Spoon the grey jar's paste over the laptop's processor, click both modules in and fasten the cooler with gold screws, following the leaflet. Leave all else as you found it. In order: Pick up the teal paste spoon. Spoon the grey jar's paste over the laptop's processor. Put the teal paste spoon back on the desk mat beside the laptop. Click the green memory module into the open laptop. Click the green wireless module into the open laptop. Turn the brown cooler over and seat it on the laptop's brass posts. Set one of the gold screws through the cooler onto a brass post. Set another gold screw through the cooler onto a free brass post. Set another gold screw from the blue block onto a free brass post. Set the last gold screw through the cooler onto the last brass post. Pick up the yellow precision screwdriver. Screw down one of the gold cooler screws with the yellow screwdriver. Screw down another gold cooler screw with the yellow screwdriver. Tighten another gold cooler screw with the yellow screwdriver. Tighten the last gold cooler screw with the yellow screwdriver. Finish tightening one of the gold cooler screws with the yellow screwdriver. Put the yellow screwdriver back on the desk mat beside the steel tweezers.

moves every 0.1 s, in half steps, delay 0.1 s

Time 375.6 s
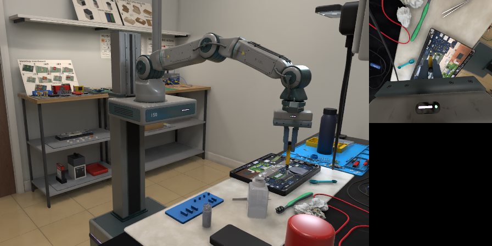C513 R590573465500600500401500517010e534491529

R502500503497436499500
R501500502499476498500
hold
hold
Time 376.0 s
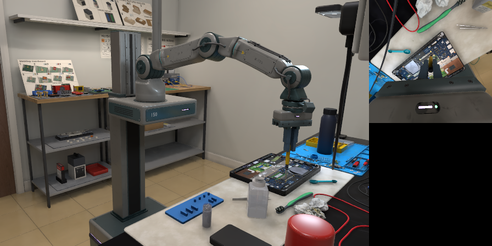C513 R590573465500600499402500478010e533491529

R498504501
R498506501
R500508500
R500508500
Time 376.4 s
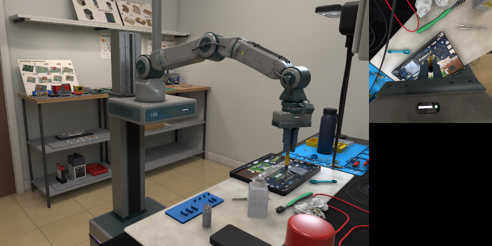C513 R590574465500600500402500478010e533491529

R500504500500498500500
hold
R502504499501500502500
hold
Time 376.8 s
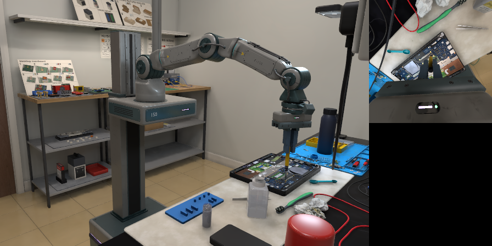C513 R590574465500600500403500477010e533491529

hold
hold
hold
hold
R500504500500544500500
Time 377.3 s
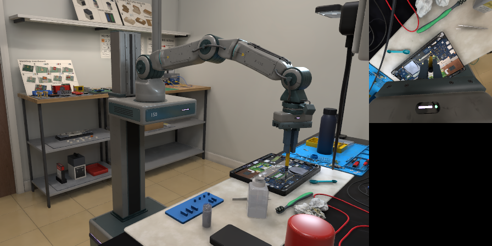C513 R590574465500600500403500478010e533493528

R497504499502590499500
R496504501502610499500
R496504501502610499500
R494504502502610499500
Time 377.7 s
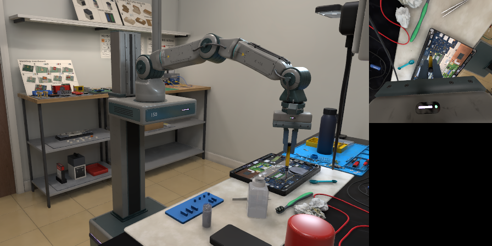C513 R589574465500600500407500538010e534492529

R495504503502612499500e514496517
R496504505500612500500
R499504506501612502500
R498504504503610501500
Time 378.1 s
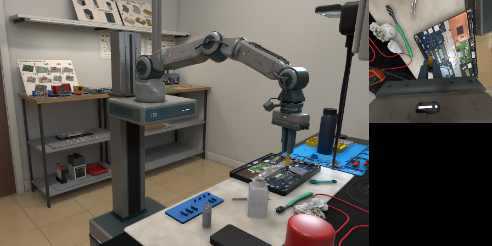C513 R589574466500600499463501593010e536490533

R498504504502610499500
R499504506502612499500
R501504504503612501500
R502504503503610501500
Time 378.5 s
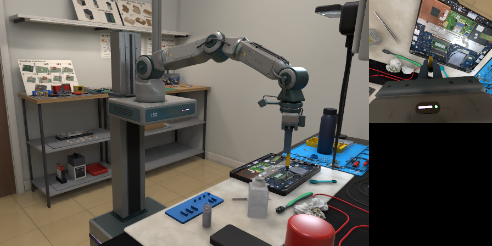C513 R589574467500600499542501591010e539490535

R501504504502610499500
R502504503502610499500e515512514
R502504503502610499500
R506504501503610501500
